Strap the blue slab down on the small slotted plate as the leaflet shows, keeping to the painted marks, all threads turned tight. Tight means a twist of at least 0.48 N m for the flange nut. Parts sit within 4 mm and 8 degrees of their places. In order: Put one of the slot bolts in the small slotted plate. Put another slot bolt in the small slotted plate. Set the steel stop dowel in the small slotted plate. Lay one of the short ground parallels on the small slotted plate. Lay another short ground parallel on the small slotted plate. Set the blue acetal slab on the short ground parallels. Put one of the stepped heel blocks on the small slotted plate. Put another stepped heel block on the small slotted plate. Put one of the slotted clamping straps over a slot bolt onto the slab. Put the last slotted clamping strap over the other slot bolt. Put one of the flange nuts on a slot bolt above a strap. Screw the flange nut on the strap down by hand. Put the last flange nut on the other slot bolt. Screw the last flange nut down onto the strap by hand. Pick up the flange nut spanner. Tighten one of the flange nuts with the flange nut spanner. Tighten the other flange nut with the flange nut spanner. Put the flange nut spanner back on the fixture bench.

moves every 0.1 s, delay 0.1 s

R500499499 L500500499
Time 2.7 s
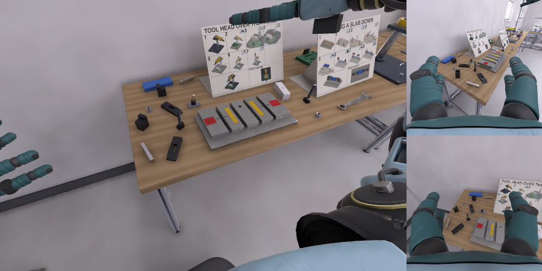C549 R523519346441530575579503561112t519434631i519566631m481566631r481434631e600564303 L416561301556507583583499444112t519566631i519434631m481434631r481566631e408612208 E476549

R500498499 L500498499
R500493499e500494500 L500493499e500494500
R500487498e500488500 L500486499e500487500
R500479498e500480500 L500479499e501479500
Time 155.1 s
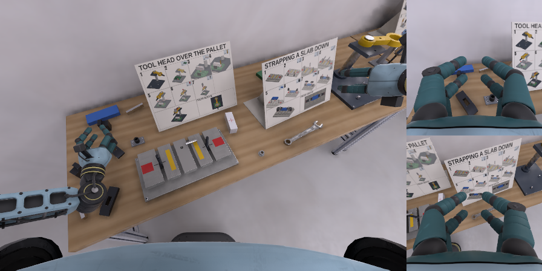C557 R595578345495564576600500507024t519480631i519520631m481520631r481480631e622567234 L409626338477507597597499523024t519520631i519480631m481480631r481520631e374569257 E500557

hold
hold
hold
hold
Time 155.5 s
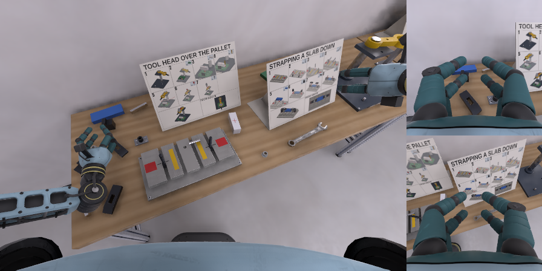C557 R594579345494564576600500507024t519480631i519520631m481520631r481480631e619567234 L408625338477507597597500523024t519520631i519480631m481480631r481520631e372569257 E500557

hold
hold
hold
hold
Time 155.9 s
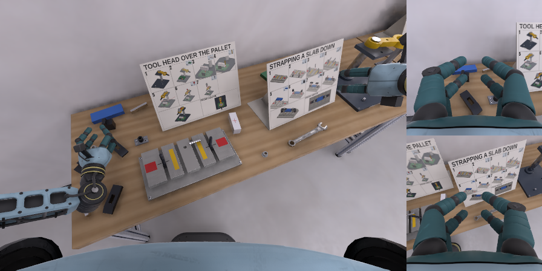C557 R594579345494564576600500507024t519480631i519520631m481520631r481480631e620567234 L409626338477507597597499523024t519520631i519480631m481480631r481520631e373569257 E500557

L502499500498498498500
L503500499496496495500
L506500500492492490500
L508500500488489486500
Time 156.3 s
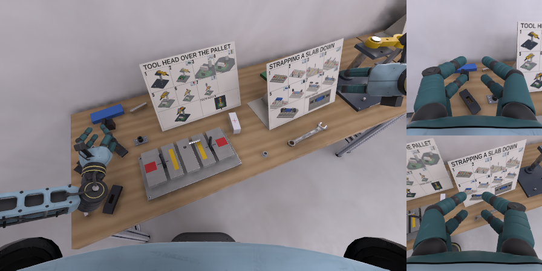C557 R594579345494564576600500507024t519480631i519520631m481520631r481480631e620567234 L409626338474512596596496527024t519520631i519480631m481480631r481520631e373569257 E500557

L511500502484485482500
L512500502481483479500
L514500502479481477500
L514500502479481476500
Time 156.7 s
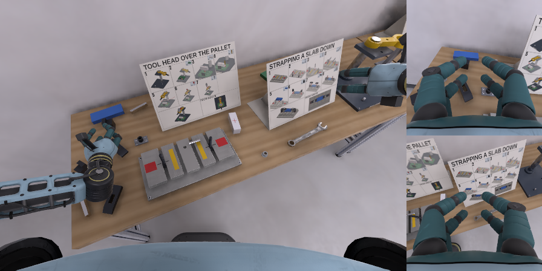C557 R594579345494564576600500507024t519480631i519520631m481520631r481480631e620567234 L412627339463537585587483545024t519520631i519480631m481480631r481520631e373570260 E500557

L515500502479481475500
L514500502478481475500
L513500502478481475500
L513501503478481476500
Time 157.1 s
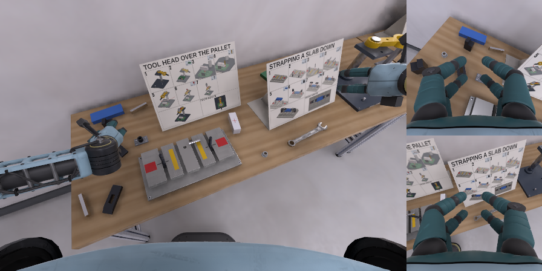C557 R594579345494564576600500507024t519480631i519520631m481520631r481480631e620567234 L417627339460566564569475568024t519520631i519480631m481480631r481520631e376570266 E500557

L513501503478480476500
L513501503478480476500
L512501503479480475500
L512501503480480475500
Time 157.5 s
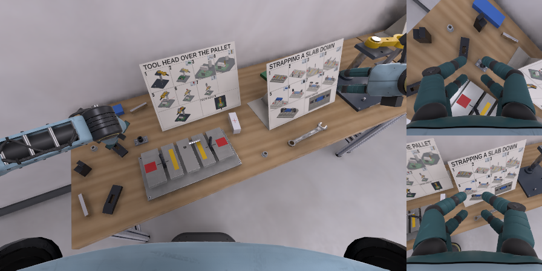C557 R594579345494564576600500507024t519480631i519520631m481520631r481480631e620567234 L421629340469588537546479587024t519520631i519480631m481480631r481520631e379570272 E500557

L513501503481478476500
L514502503483475477500
L516503503485472480500
L517504503488469482500
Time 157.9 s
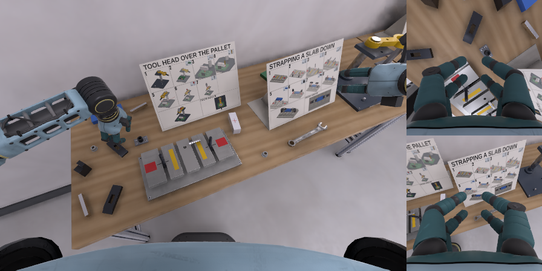C557 R594579345494564576600500507024t519480631i519520631m481520631r481480631e620567234 L426630341487598512516490598024t519520631i519480631m481480631r481520631e382572277 E500557

L518504503491467486500
L518504502494465489500
L519504502497464493500
L519504502499463496500
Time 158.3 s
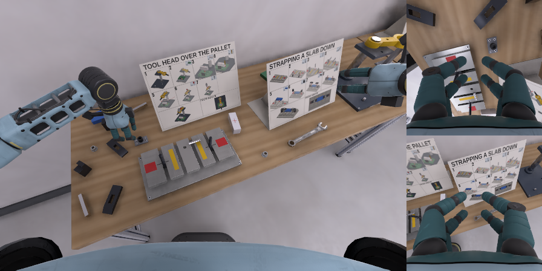C557 R594579345494564576600500507024t519480631i519520631m481520631r481480631e620567234 L432631341499600501477499597024t519520631i519480631m481480631r481520631e386575280 E500557

L520504502500463498500
L519504502500463500500e512507510
L520505502500463500500
L519505503500462500500
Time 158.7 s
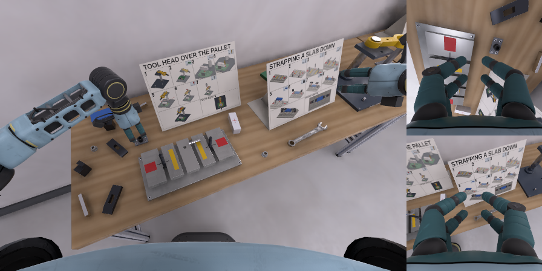C557 R594579345494564576600500507024t519480631i519520631m481520631r481480631e620567234 L439633342500600500440500580024t519520631i519480631m481480631r481520631e390578283 E500557

L519505503500462500500
L519504502500462500500
L520504502501463500500
L520504502501462500500
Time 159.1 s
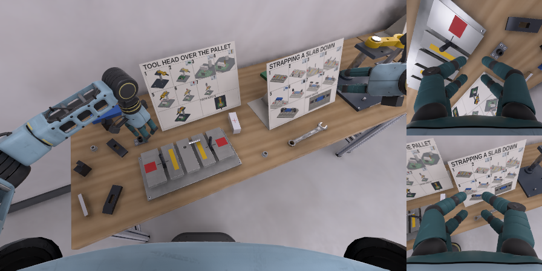C557 R594578345494564576600500507024t519480631i519520631m481520631r481480631e620567234 L445634343500600500412500547024t519520631i519480631m481480631r481520631e395581286 E500557

L519505502501462500500
L519504502500462500500
L519504502500463500500
L519504502500463499500
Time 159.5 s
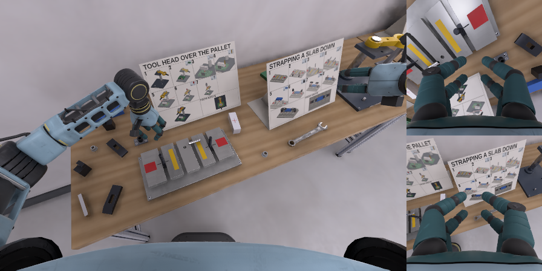C557 R594578345494564576600500507024t519480631i519520631m481520631r481480631e620567234 L452636344499600500400499507024t519520631i519480631m481480631r481520631e400584288 E500557

L519505502500463499500
L519505502500462498500
L519504503499463497500
L519504502498463495500
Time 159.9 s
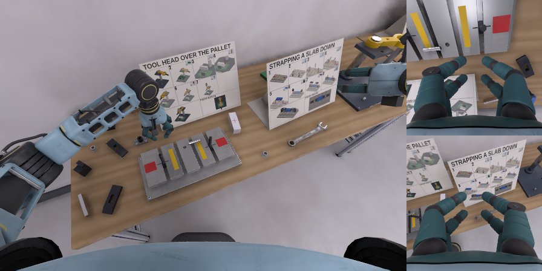C557 R594578345494564576600500507024t519480631i519520631m481520631r481480631e620567234 L458637345501600499406501465024t519520631i519480631m481480631r481520631e406588289 E500557

L518505503496464491500
L518505502495465488500
L516505502494467484500
L515504502494468482500
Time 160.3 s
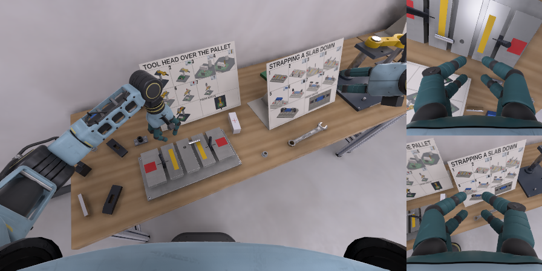C557 R594579345494564576600500507024t519480631i519520631m481520631r481480631e620567234 L465639346513599496428507431024t519520631i519480631m481480631r481520631e410591288 E500557

L514504502494470479500
L513504502494471476500
L512504501494473474500
L512504501494474473500
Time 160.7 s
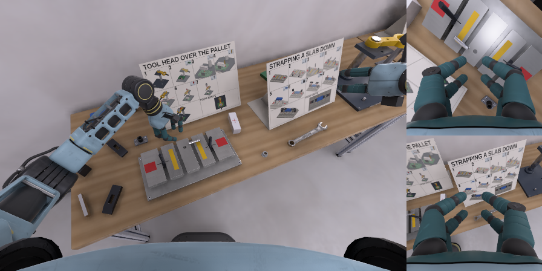C557 R594578345494564576600500507024t519480631i519520631m481520631r481480631e620567234 L470640347539592497457515411024t519520631i519480631m481480631r481520631e410596283 E500557

L512504501494474473500
L512505500494474473500
L512505500494474473500
L512505500494474473500
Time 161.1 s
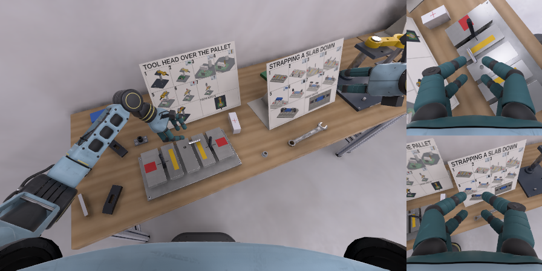C557 R594578345494564576600500507024t519480631i519520631m481520631r481480631e620567234 L475642348564577506490516402024t519520631i519480631m481480631r481520631e409603274 E500557

L513505500494474473500
L513506500494475474500
L512509500495477476500
L510514500496480480500
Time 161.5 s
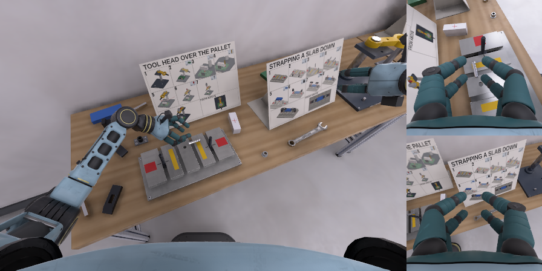C557 R594578345494564576600500507024t519480631i519520631m481520631r481480631e620567234 L480643348580557521521506402024t519520631i519480631m481480631r481520631e412609264 E500557

L506519499497486486500
L503521499
L501516499
L500509499500499499500
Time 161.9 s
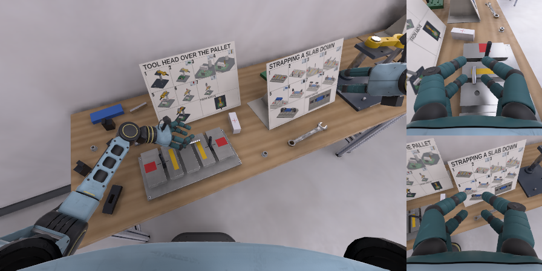C557 R594578345494564576600500507024t519480631i519520631m481520631r481480631e620567234 L482649349583547529533500406024t519520631i519480631m481480631r481520631e416612259 E500557

hold
L499500499
hold
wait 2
L501504500
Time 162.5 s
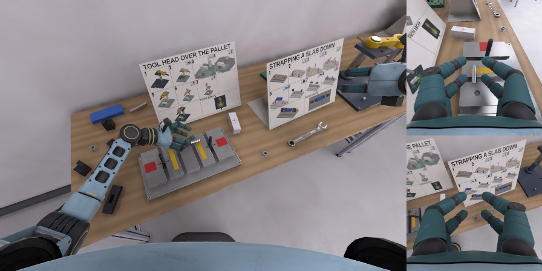C557 R594578345494564576600500507024t519480631i519520631m481520631r481480631e620567234 L482650349583547529533500406024t519520631i519480631m481480631r481520631e416612259 E500557

L503510500500499500500
L506516501
L507519501
L507518502
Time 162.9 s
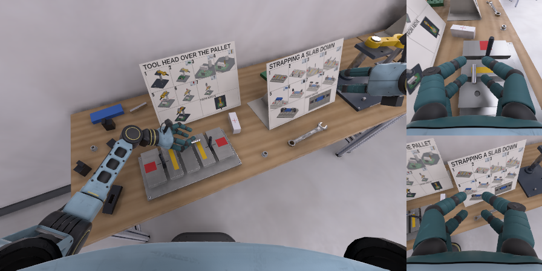C557 R594578345494564576600500507024t519480631i519520631m481520631r481480631e620567234 L483653349583547530534500406024t519520631i519480631m481480631r481520631e419613260 E500557

L505516501
L504513501
L503510500
L502506500
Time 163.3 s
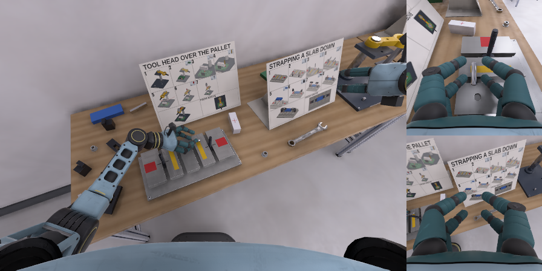C557 R594579345494564576600500507024t519480631i519520631m481520631r481480631e620567234 L485658350583547530534500406024t519520631i519480631m481480631r481520631e421613262 E500557

hold
hold
hold
Lt500495500i500504500m500505500r500495500
hold
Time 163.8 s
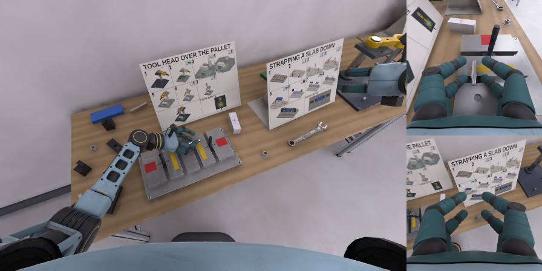C557 R594578345494564576600500507024t519480631i519520631m481520631r481480631e620567234 L486660350583547530534500406024t519520631i519480631m481480631r481520631e422613262 E500557

Lt500495500i500504500r500495500
Lt500495500i500504500m500505500r500495500
Lt500495500i500504500r500495500
Lt500495500i500504500m500504500r500495500
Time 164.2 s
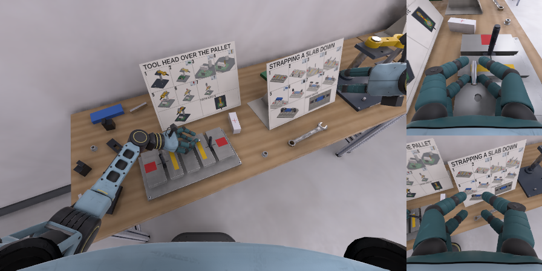C557 R594578345494564576600500507024t519480631i519520631m481520631r481480631e620567234 L486660350583548530534500406012t519513631i519485631m481485631r481514631e422613262 E500557

Lt500495500i500504500m500504500r500495500
Lt500495500i500504501m500499500r500500499
Lt500495500i500504501m500499500
Li500505500r500500499
